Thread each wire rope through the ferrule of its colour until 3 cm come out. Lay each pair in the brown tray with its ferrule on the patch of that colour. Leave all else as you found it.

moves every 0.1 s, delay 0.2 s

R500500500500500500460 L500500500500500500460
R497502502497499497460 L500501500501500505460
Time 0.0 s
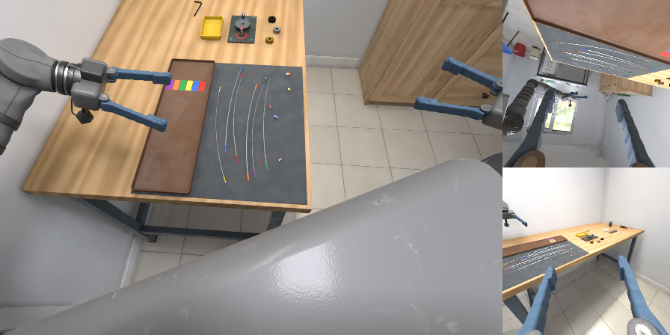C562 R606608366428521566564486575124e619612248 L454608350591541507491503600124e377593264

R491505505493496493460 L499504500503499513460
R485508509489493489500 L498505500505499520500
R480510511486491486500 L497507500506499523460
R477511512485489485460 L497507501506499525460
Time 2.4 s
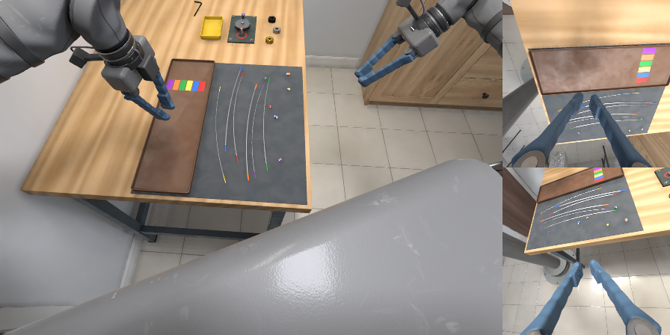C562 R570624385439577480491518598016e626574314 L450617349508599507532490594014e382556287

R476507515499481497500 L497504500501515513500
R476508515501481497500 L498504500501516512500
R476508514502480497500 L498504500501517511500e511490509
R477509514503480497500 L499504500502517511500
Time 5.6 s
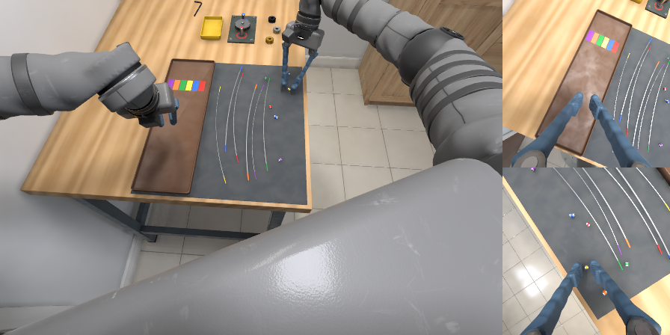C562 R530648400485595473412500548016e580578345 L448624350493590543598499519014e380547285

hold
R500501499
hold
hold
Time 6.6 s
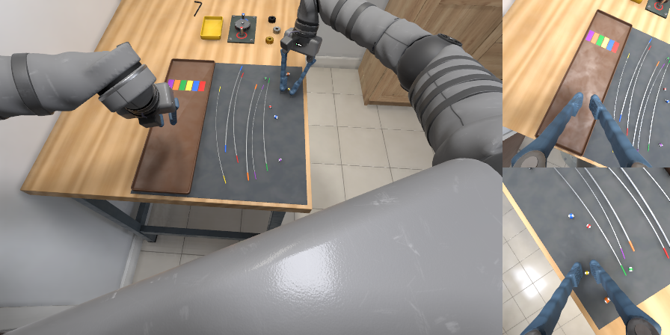C562 R529650399485595473412500548016e580579344 L448624350493590543598499519014e380547286

hold
hold
hold
hold
R500501500
R500502500500500500491
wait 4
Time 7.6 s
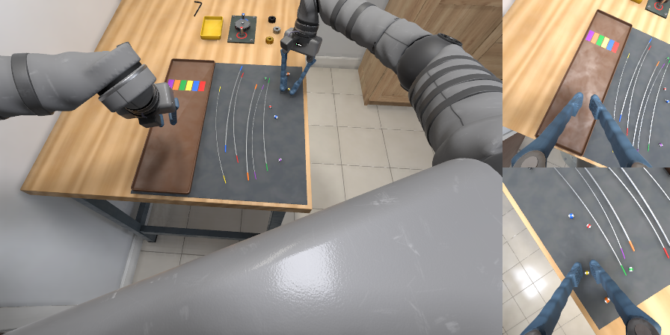C562 R529650399485595473412500548008e580579344 L448624350493590543598499519014e380547286

hold
R498489498500501500497
R495478493499503501504
R484471479497508504500
R473473464495513507500
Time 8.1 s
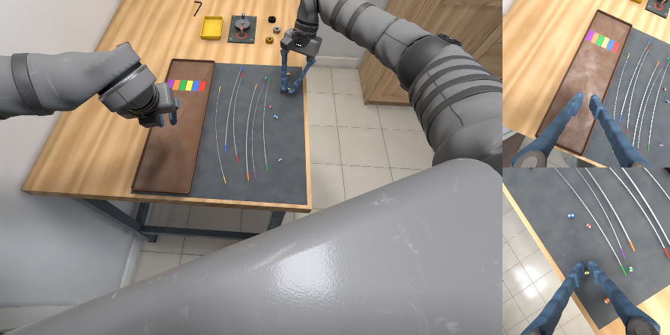C562 R529649399485595473413500549008e581578344 L448624350493590543598499519014e380547286

R463482451493516509500
R458489444493518510500e526530476
R456495441492519510500e522537472
R455498440492520511500
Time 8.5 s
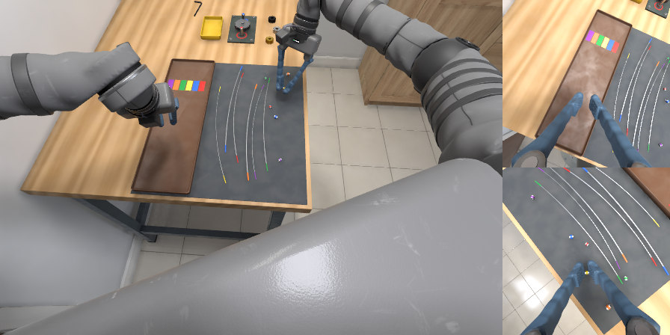C562 R519641386473592472421496561008e589582340 L448624350493590543598499519014e380547285

R455499440492520511500
R455499440492520511500
R455498440492520511500
R455498440492519511500e505543462
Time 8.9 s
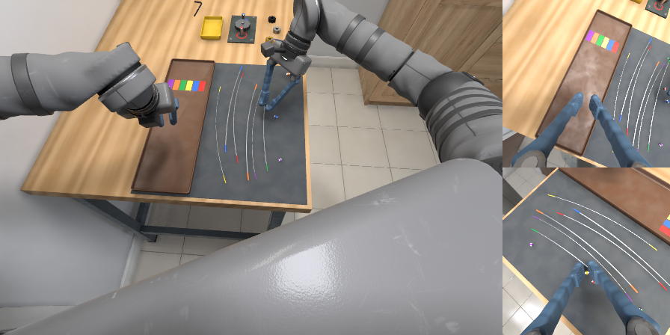C562 R507641370460587472434494575008e595594330 L448624350493590543598499519014e380547285

R455498440492519511500e501545459
R455499440492519511500
R455499440492520511500
R455499440492520511500
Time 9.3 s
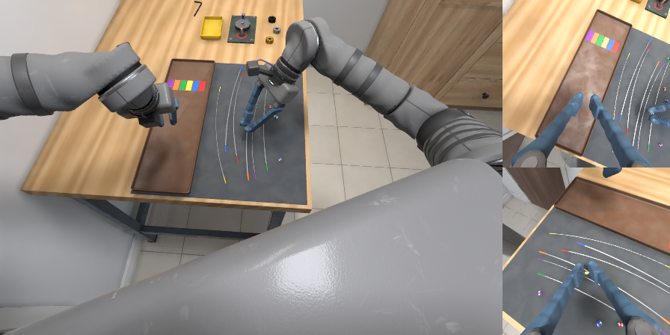C562 R491641349443579476454494589008e596607319 L448624350493590543598499519014e380547285

R455500441492520511500e487543448
R456503443493519510500e484542445
R463511451495514507500e483535451
R472520462
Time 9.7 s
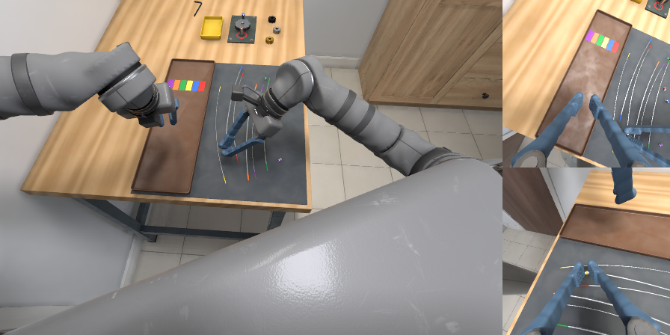C562 R479641333432571482472498596008e592621304 L448624350493590543598499519014e380547285

R483524476
R491522488500501501510
R497515495500500500508
R499508498500500500500
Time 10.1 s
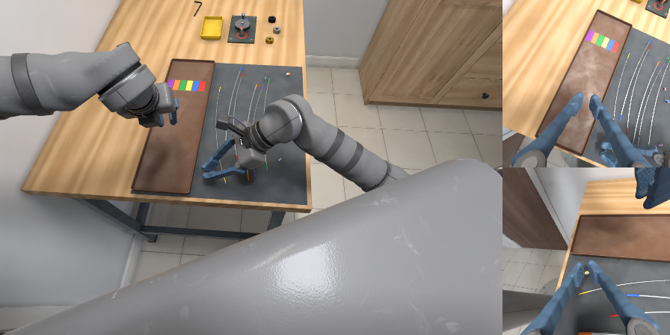C562 R470646321427567486481500598008e589627293 L448624350493590543598499519014e380547285

hold
hold
hold
hold
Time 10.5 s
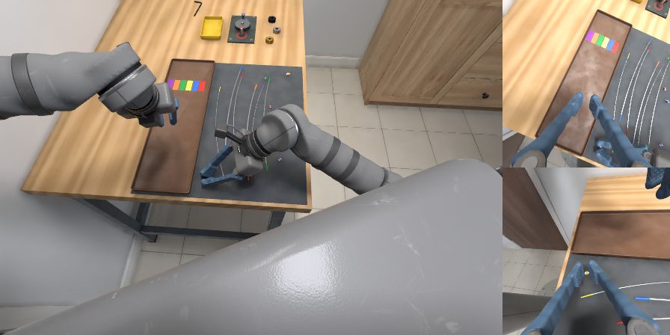C562 R470649321427567487482499598017e589627293 L448624350493590543598499519014e380547285

hold
hold
hold
hold
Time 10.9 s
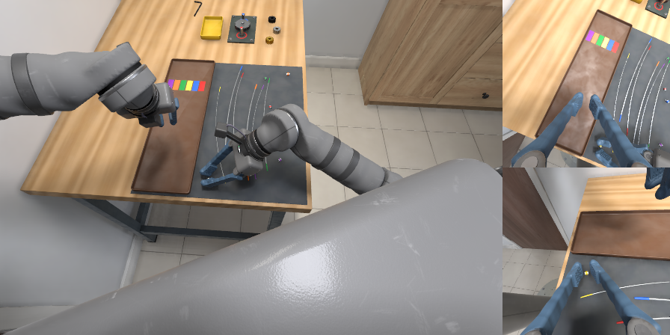C562 R470649321427567487482499598015e589627293 L448624350493590543598499519014e380547285

R500496500497498494500 L496500487497500500500
R501490502494497488500 L492501473495500500500
R503488509491495483500 L488502454491499502500
R504490516490495480485 L490505440489499504500
R506495522489495479500 L501510434486499503500
R506498525489494478500 L515516434485499500500
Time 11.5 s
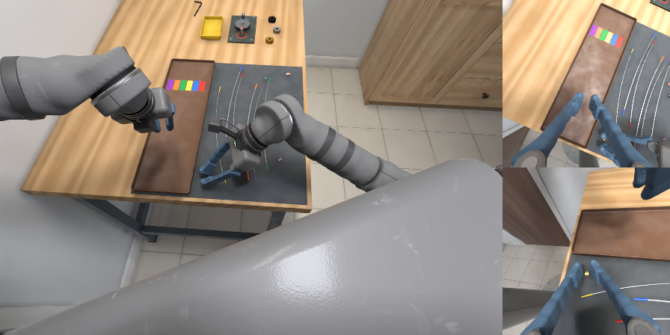C562 R470646323438575479479510597016e584623306 L445625339491593537598502519014e376545282

R506500526489494478500 L532523441484499496500e511518512
R505501526490494478500 L546528450484499494500e520529519
R505501526490495479500 L555530459484499493500
R506502526490495479500 L560531464484499493500
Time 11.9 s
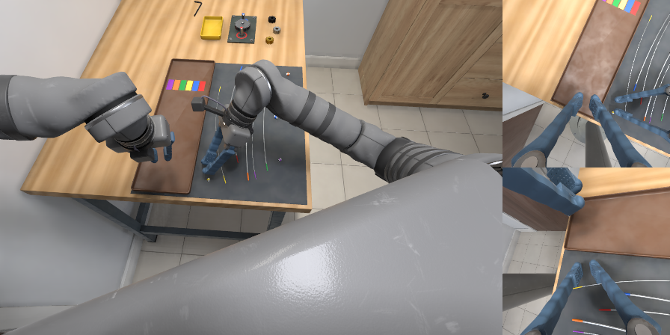C562 R472646330458584466477526594016e574613323 L452631320493597522598503520014e379548285

R506501526490495479500 L562532466484499494500
R506501526490494478500 L561531468485499495500
R505501526490494479500 L555527472
R506501526490495479500 L545522477
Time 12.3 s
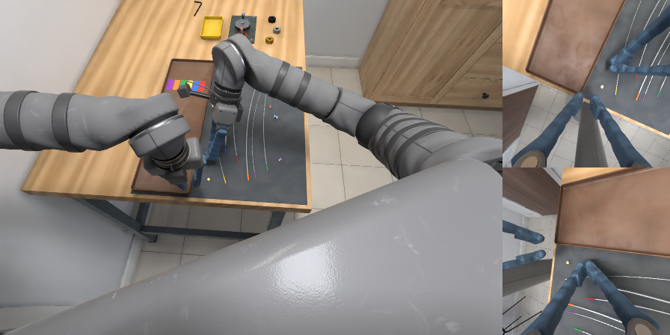C562 R474647338480587454479542588000e563602335 L471641309498600505598500521014e391559294

R505501525490495479500 L529514485498500499500
R505500524491495480500 L515508492
R503499518
R502498511497498492500 L502501499
